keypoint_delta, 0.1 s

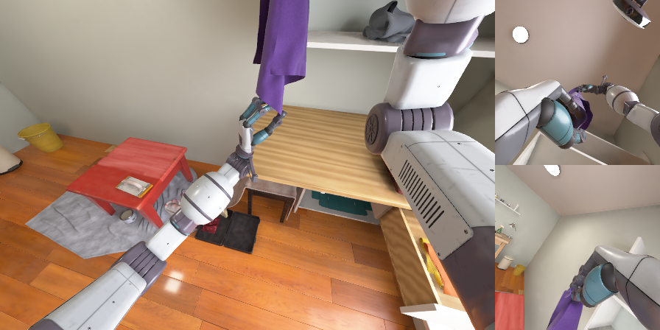R 64 -133 464, -46 76 45, -54 -65 54, 0, tips 20 46 154, 31 61 154, 6 61 153. L 87 241 457, 79 -56 23, 54 83 15, 24, tips 22 -35 154, 30 -79 155, 6 -80 155. Base. Head 0 46. Camera 1354, 0 72 69, 100 0 0

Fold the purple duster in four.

R500500500t505532487i497480491m500494497 L500500500494492498505508502t500495500i500507500m500506500 B500500500 E500500
